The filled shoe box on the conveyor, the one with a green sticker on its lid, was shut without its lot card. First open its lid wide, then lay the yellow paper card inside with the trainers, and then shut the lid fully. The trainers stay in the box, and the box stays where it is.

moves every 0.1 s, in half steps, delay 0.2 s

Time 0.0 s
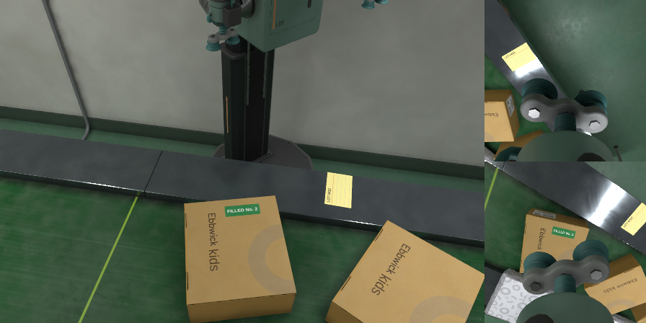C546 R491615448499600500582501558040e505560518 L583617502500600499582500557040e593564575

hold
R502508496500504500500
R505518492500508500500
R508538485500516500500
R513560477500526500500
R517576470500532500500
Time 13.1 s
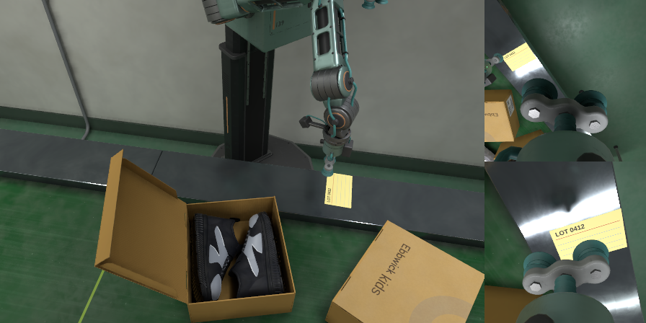C546 R563705444499600500525500597040e550606502 L583617502500600499582500557040e593564575

R519506508500500500500
hold
hold
hold
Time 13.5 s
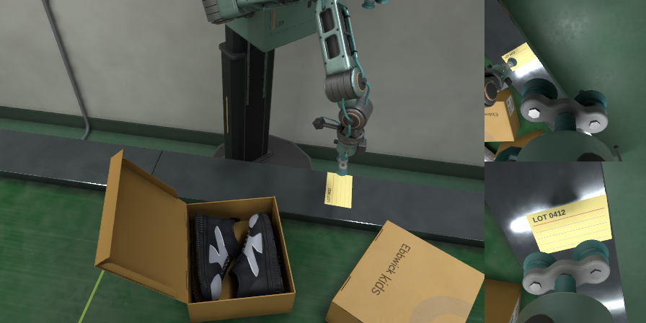C546 R571708447500600500521500598040e550606502 L583617502500600499582500557040e593564575

R502512500500500500460e495502491
R504528500e492508483
R508552503e493522475
R510570503e493534469
R510580503e492544465
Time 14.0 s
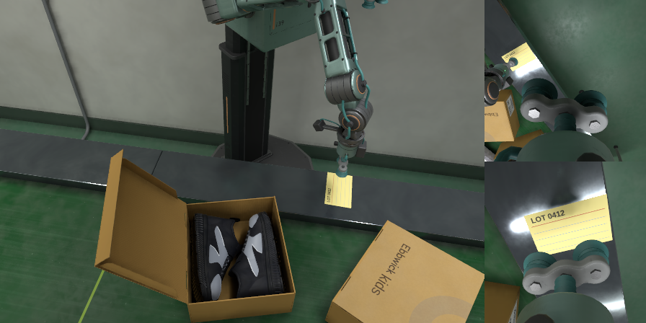C546 R571711447500600500521500598040e550606501 L583617502500600499582500557040e593564575

R510578501e494550467
R506568503e500550478
R504556502e502540486
R500538500
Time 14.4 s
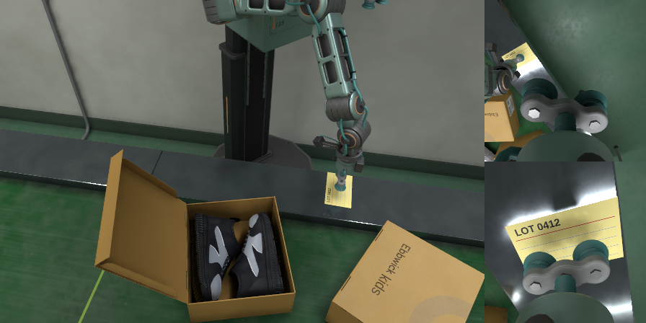C546 R574727448500600501521500598000e548615493 L583617502500600499582500557040e593564575

R500520500
R500510500
hold
hold
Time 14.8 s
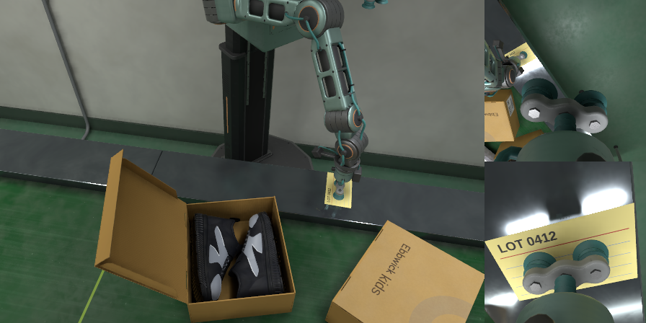C546 R574735448500600500521500598000e548622491 L583617502500600499582500557040e593564575

hold
R500492500
R500474500
R502440500
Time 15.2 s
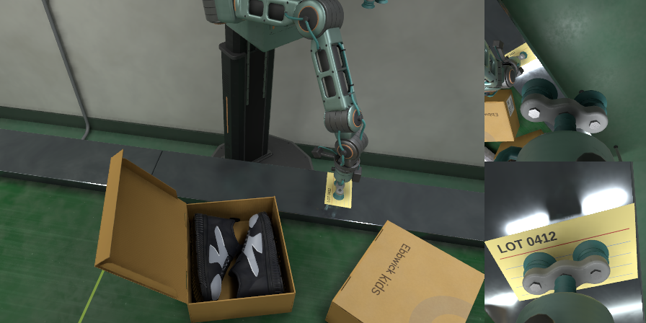C546 R574735448500600500521500598000e548622491 L583617503500600499582500557040e593564575

R500414502500506500500
R494400499500518500500
R487402493502530500500
R466416478502536500500
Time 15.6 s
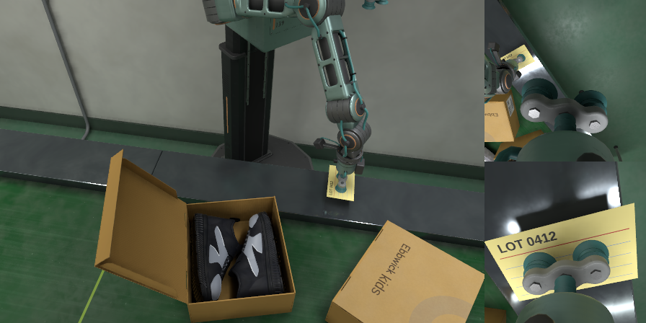C546 R574724448500600500523500597000e547613494 L583617502500600499582500557040e593564575

R444436462502538500500
R425462452500538500500
R417484447500536500500
R414496444500536500500
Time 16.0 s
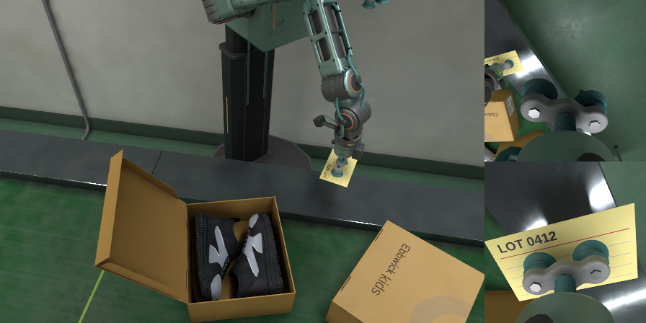C546 R567706444500600500546500589000e539599494 L583617502500600499582500557040e593564575

R414500444500536502500
R413502446500536502500
R413502446500536500500
R414500444500536500500
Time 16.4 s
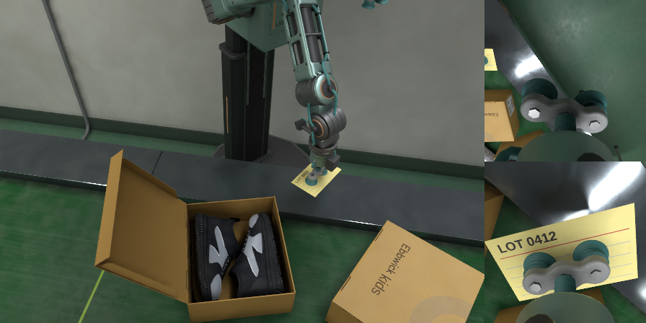C546 R549704432500600500568500573000e528597486 L583617502500600499582500557040e593564575

R414500444500536500500
R411500446500538500500
R413500446498538500500
R414502444498536502500
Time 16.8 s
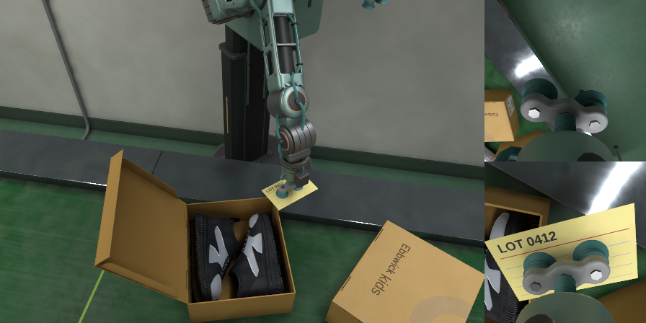C546 R530704420500600500585500552000e516599478 L583617502500600499582500557040e593564575

R415506446500534502500
R419520449500534500500
R425536452498532500500
R438552461498520500500
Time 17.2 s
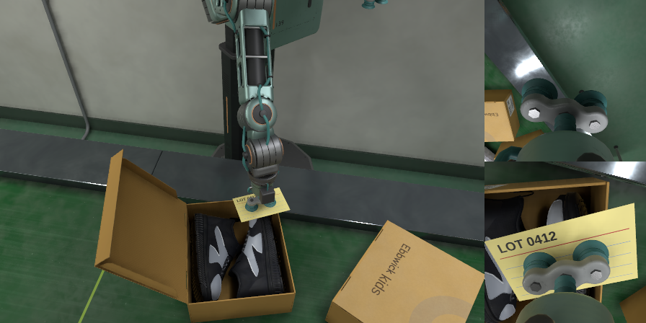C546 R511704408500600500596500527000e503603471 L583617502500600499582500557040e593564575

R455556471
R474546483
R487528491
R494512497
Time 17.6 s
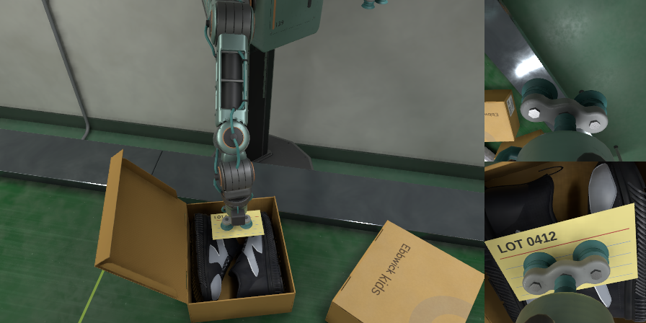C546 R499713400500600500599500512000e494615465 L583617502500600499582500557040e593564575

hold
hold
hold
R502500500
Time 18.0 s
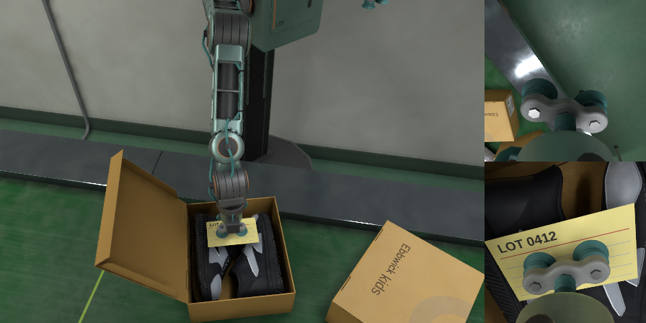C546 R496718398500600500599500512000e493619464 L583617502500600499582500557040e593564575

R502504500
R500508500
R500510500
R500512500
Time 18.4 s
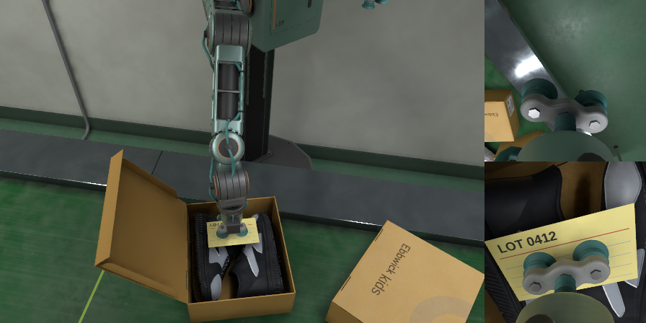C546 R496719398500600500599500512000e493619464 L583617502500600499582500557040e593564575

R500512500
R500512500
R500498500
hold
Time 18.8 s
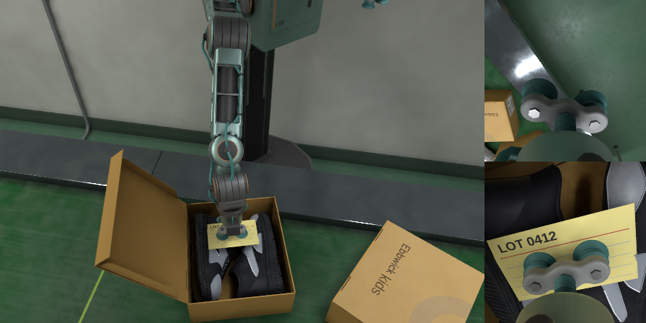C546 R496721398501600499599499512000e492621463 L583617503500600499582500557040e593564575

hold
hold
hold
hold
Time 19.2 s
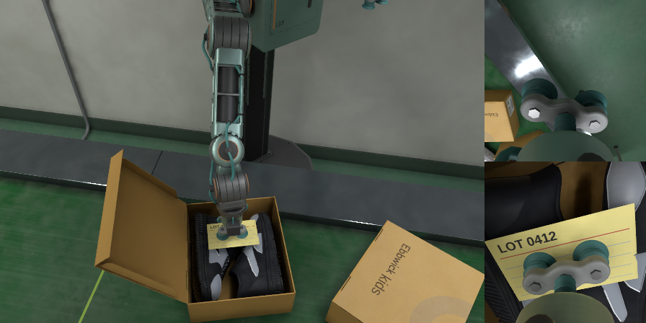C546 R496721398501600500599500512000e493621463 L583617502500600499582500557040e593564575

R500500500500500500530
hold
hold
hold
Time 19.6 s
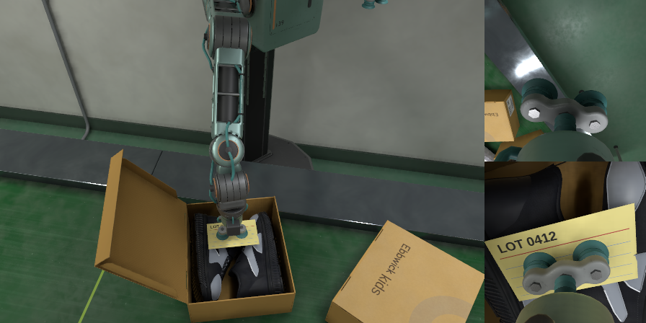C546 R496721398500600500599500512000e493621463 L583617502500600499582500557040e593564575

hold
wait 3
R500492502
R500478504
R493454511
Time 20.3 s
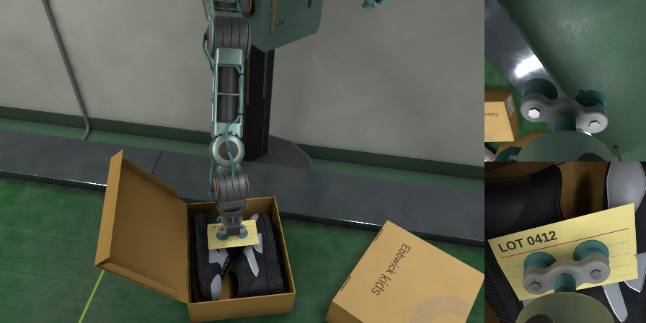C546 R496721398500600500599500512040e493621463 L583617502500600499582500557040e593564575

R483430522
R470420539
R458424556502500500500
R448436567
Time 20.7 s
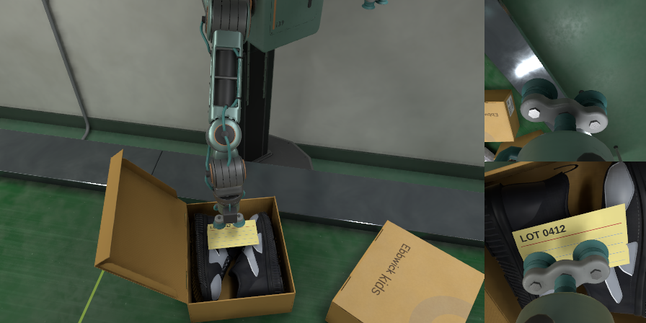C546 R493709401500600499599500512040e492612466 L583617502500600499582500557040e593564575

R442446574
R437456578
R435462579
R431466577
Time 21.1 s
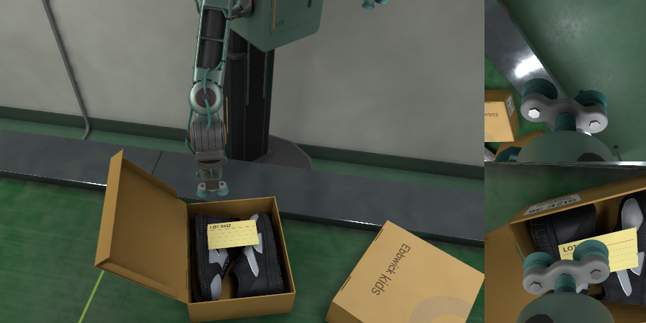C546 R482696416500600499599500512040e488593475 L583617502500600499582500557040e593564575

R426466572
R419470564
R412472553
R405474542
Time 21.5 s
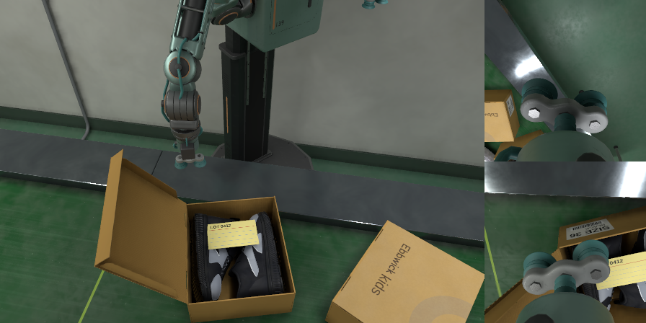C546 R467689432500600499599500512040e482580484 L583617502500600499582500557040e593564575

R398478529
R396482517502500502500
R395486503
R396488491
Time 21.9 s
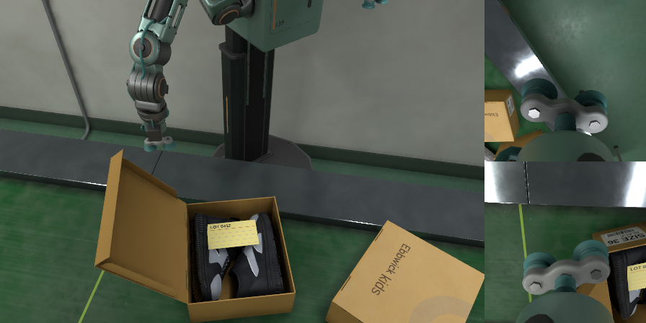C546 R446683440501600500599500512040e473575490 L583617502500600499582500557040e593564575

R398490479
R401490463
R411492446
R438494425
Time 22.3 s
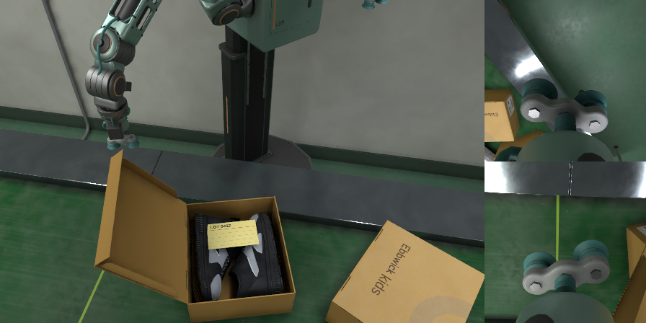C546 R423681437500600500599500512040e462579489 L583617502500600499582500557040e593564575

R474496407
R503498398500500502500
R521500400
R525500416
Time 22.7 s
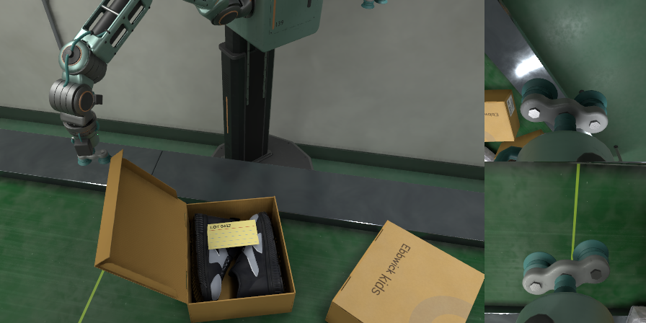C546 R412679420500600501599500512040e451591483 L583617502500600499582500557040e593564575

R522500442
R517500470
R509500489
hold
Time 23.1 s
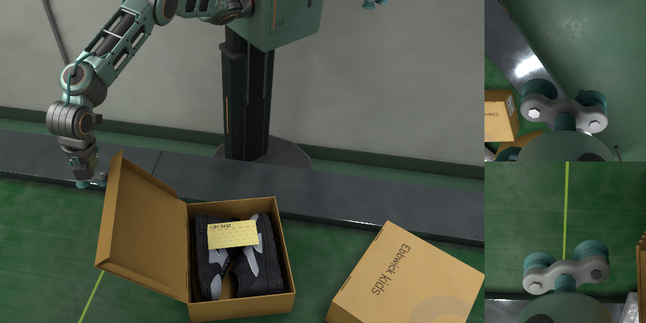C546 R417680405499600501599500512040e450604476 L583617502500600499582500557040e593564575

R502498500
hold
hold
R512490501
R528478503
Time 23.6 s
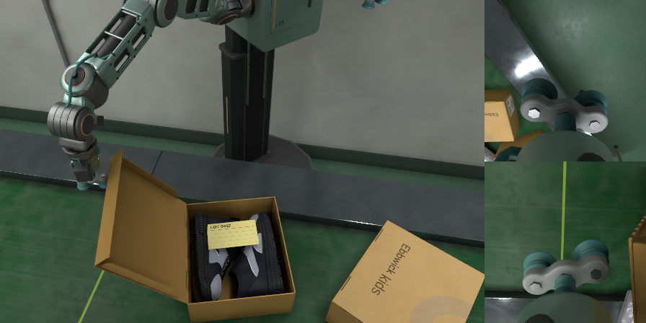C546 R417680404500600500599500512040e450605475 L583617502500600499582500557040e593564575

R551460508
R573448510
R587442512
R593444512
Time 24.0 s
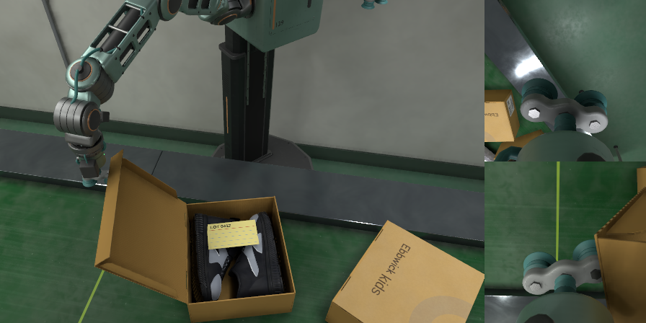C546 R423675405500600500599500512040e454599476 L583617502500600499582500557040e593564575

R599450513
R599460513
R603472511
R605484512
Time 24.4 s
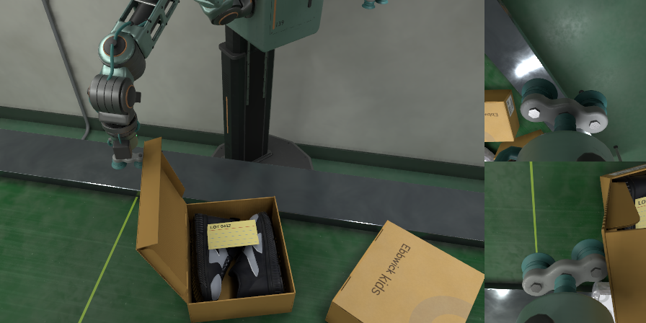C546 R443664407499600500599501512040e466586481 L583617502500600499582500557040e593564575

R605502513
R605518513
R601532513
R597544513500500498500
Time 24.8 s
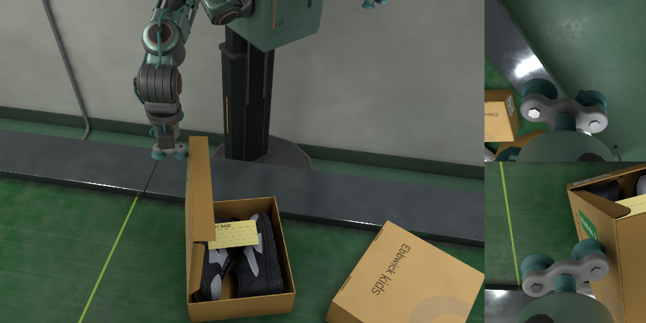C546 R465660410499600500599501512040e478580485 L583617502500600499582500557040e593564575

R593554512
R587562512
R579572511
R571578510
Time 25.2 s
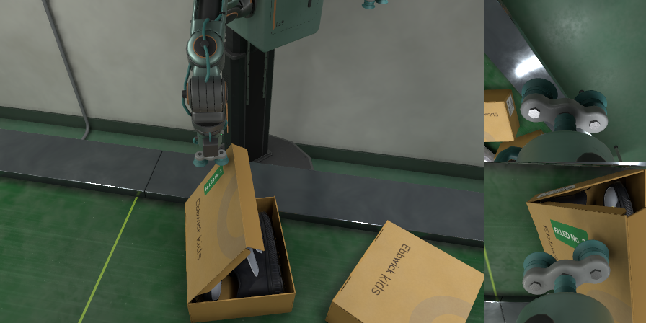C546 R487669413499600500599501512040e487580484 L583617502500600499582500557040e593564575

R561586509
R553594508
R544598505
R532598503
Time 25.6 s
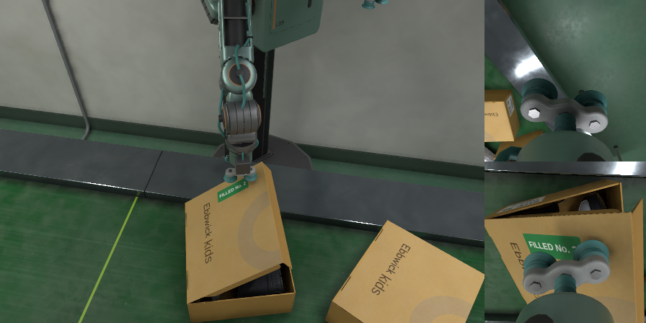C546 R501684414499600501599501512040e495587479 L583617502500600499582500557040e593564575

R520588504
R510572503
R504552502
R502536502
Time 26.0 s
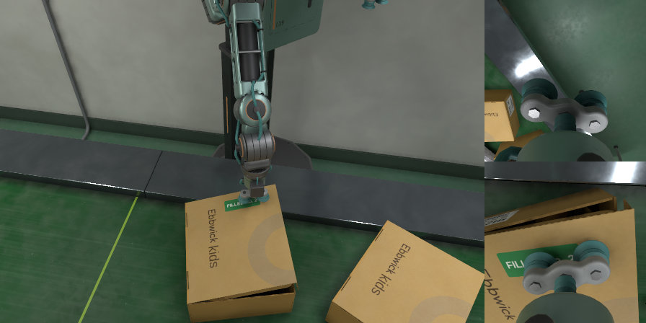C546 R510707415499600501599501512040e501600472 L583617502500600499582500557040e593564575

R502524502
R500516500
R500508500
hold
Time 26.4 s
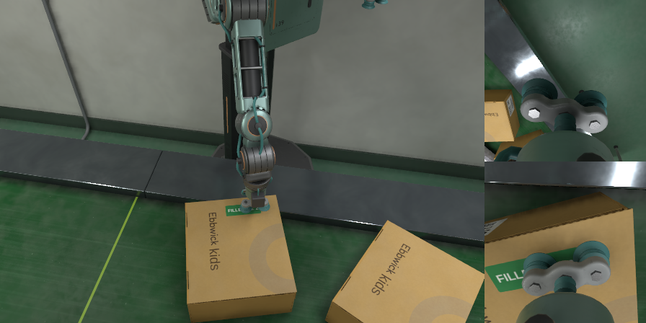C546 R510716416500600501599500512040e502606470 L583617502500600499582500557040e593564575

hold
R500490500
R500476500
R500452504
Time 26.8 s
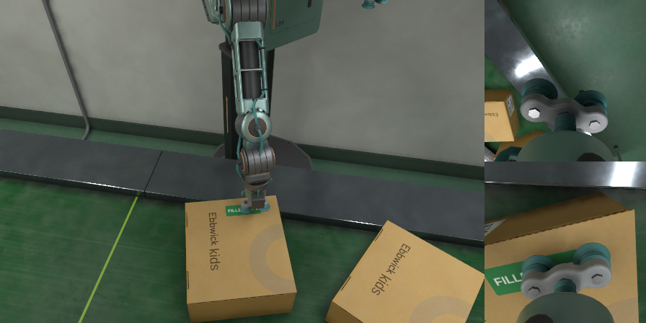C546 R510717416500600501599500512040e502607469 L583617502500600499582500557040e593564575

R499432510
R498422520
R497424530
R496428538
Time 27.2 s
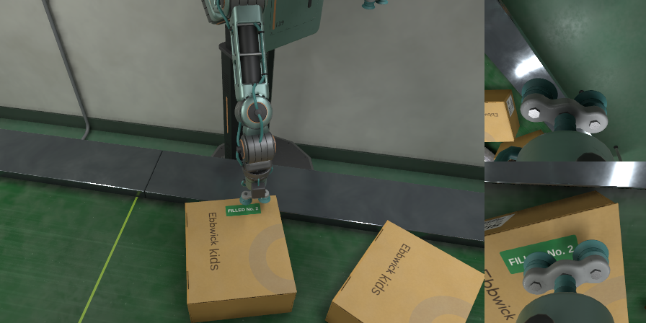C546 R510708416500600500599500512040e501599473 L583617502500600499582500557040e593564575

R496436540
R497454532
R498472522
R499488510
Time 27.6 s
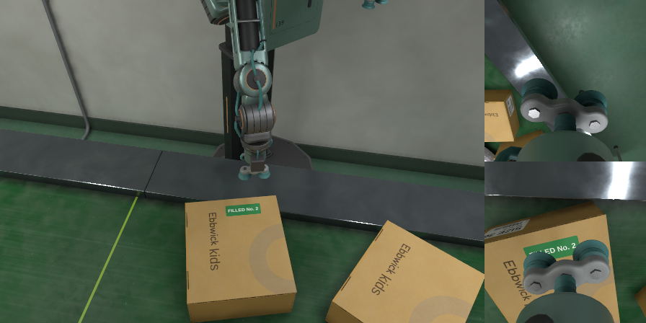C546 R509691425500600500599500512040e499585482 L583617502500600499582500557040e593564575

hold
hold
hold
hold
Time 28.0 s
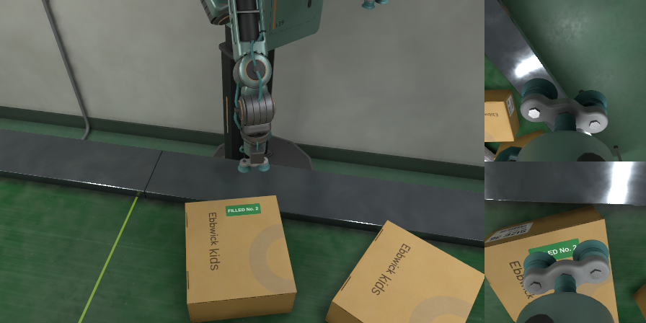C546 R509689427500600500599500512040e499582484 L583617502500600499582500557040e593564575

hold
hold
hold
hold
hold
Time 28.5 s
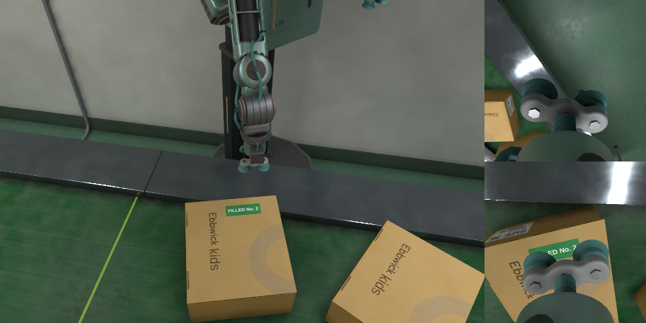C546 R509689427499600501599500512040e499582484 L583617502500600499582500557040e593564575

hold
hold
hold
hold
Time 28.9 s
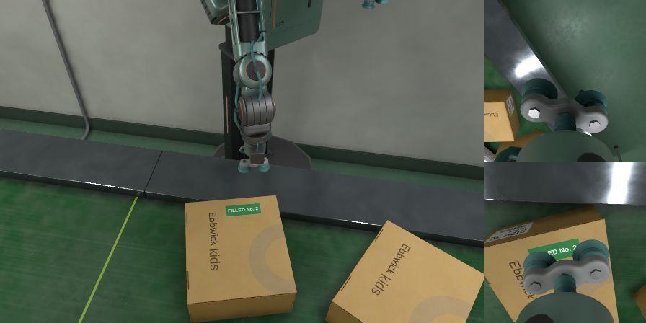C546 R509689427500600501599500512040e499582484 L583617502500600499582500557040e593564575

hold
hold
hold
hold
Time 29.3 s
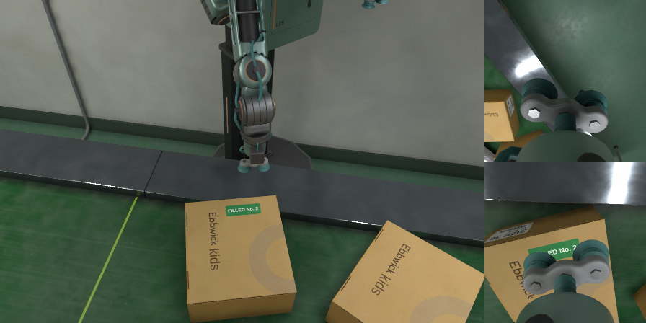C546 R509689427500600501599500512040e499582484 L583617502500600499582500557040e593564575

done
